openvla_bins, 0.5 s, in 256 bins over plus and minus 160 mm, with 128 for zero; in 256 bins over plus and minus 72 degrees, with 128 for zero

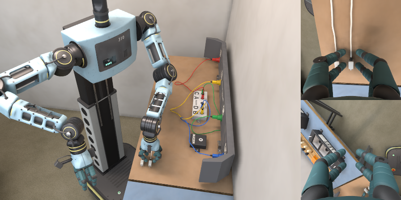R -234 307 997, 16 94 30, -52 -18 84, 22, tips 19 -19 131, 19 19 131, -19 19 131, -19 -19 131. L 1 269 1264, 1 75 66, 99 7 -9, 22, tips 19 19 131, 19 -19 131, -19 -19 131, -19 19 131. Base. Camera 1062, -2 -75 -66

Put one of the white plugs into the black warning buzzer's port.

128 128 128 128 128 128 50 128 128 128 128 128 128 128 128 128 128 128 128 128 131 131 128 128 128 50 128 128 128 128 128 128 128 128 128 128 128 128 128 128 128
